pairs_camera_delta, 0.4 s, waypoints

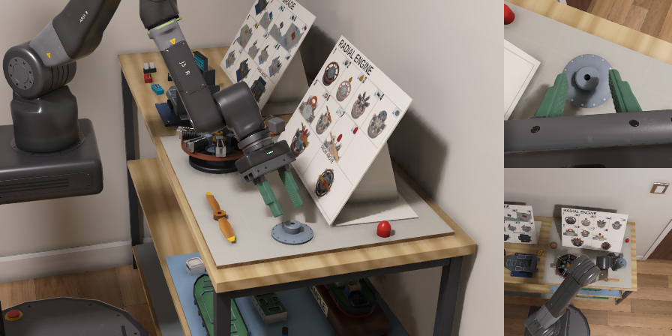R 68 74 1584, 44 90 -7, -72 30 -63, 48. Base. Camera 836, 1 -90 -44

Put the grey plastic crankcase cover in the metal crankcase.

position x=+11 y=+32 z=+6 rotation rx=+0.0 ry=-0.3 rz=+0.0 | base forward=+0 left=+0 turn_left=+0.0
